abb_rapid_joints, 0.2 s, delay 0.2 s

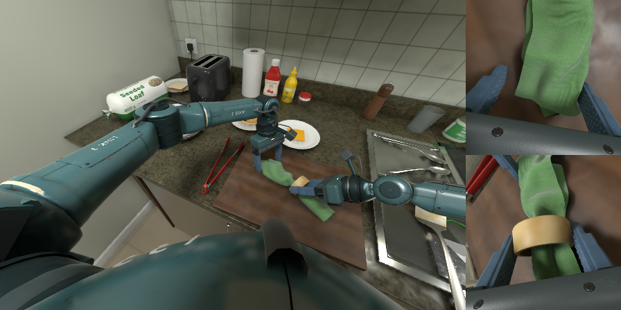R joints 89 60 -122 115 115 -12 162, 426 -124 50, 28 74 -62, 72 -59 -38, 62. L joints 78 4 -90 53 -82 81 -87, 517 -23 31, -21 -20 -96, -72 69 1, 83. Torso joints 479. Base. Camera 107 17 495, 66 15 -73, 22 -98 0
T_ROB_R: MoveAbsJ [89.1,60.3,-122.0,115.1,115.4,-12.4,161.8], vmax, fine, tool0;
T_ROB_R: g_MoveTo 62.0;
T_ROB_L: MoveAbsJ [77.7,4.4,-90.2,53.3,-82.2,81.0,-86.7], vmax, fine, tool0;
T_ROB_L: g_MoveTo 82.7;
Set_torso [479.4];
Set_base [0.0,0.0,0.0];

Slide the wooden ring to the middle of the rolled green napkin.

T_ROB_R: g_MoveTo 57.2;
T_ROB_L: MoveAbsJ [77.7,4.4,-90.1,53.2,-82.2,81.0,-86.9], vmax, fine, tool0;
T_ROB_L: g_MoveTo 76.7;
